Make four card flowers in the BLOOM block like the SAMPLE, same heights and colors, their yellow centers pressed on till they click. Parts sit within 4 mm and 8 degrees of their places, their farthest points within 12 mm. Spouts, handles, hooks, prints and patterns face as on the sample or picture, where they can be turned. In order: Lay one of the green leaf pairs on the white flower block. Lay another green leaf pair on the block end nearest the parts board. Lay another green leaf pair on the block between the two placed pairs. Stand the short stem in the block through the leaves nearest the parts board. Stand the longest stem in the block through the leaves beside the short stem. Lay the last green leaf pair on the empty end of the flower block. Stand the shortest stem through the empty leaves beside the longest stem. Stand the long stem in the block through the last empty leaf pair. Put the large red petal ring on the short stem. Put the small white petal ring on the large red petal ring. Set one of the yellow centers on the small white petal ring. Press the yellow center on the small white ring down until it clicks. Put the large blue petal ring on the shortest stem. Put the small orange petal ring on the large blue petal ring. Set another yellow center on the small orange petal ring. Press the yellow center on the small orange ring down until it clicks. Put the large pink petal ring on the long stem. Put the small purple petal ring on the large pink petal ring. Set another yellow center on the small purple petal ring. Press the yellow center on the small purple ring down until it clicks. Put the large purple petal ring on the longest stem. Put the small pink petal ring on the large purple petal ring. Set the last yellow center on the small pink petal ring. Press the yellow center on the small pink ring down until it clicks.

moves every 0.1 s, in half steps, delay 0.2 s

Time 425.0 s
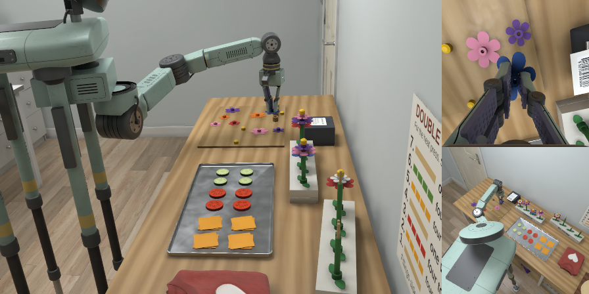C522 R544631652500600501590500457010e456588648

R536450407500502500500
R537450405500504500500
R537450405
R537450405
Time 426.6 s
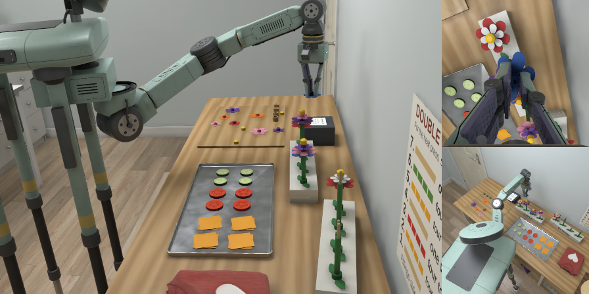C522 R568598590500600500588500453010e487570613

B500495473
B500492460
B499489448
B499488439
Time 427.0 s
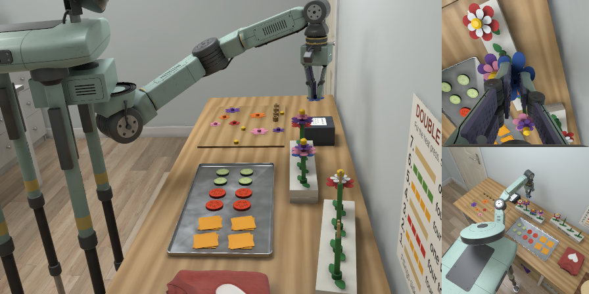C522 R570598574500600500585500447010e491570603

B499487432
B499486428
B499486427
B499487430
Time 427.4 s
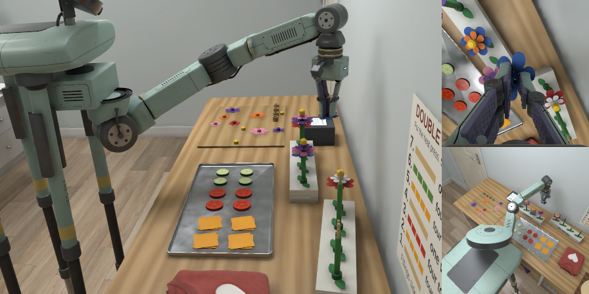C522 R568599527500600500573500431010e496570571

B499488437
B499489445
B500491454
B500494467
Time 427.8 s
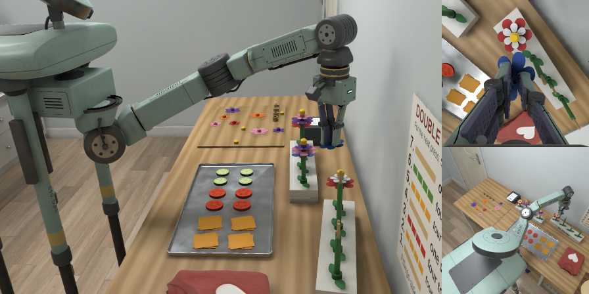C522 R559598487500600500560500420010e496570546

B500497480
hold
hold
hold
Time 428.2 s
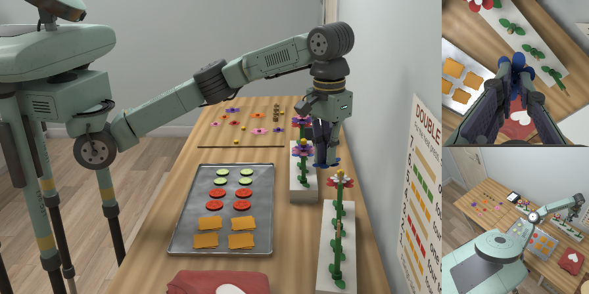C522 R552598468500600500552500415010e494570529

hold
hold
hold
R500530496
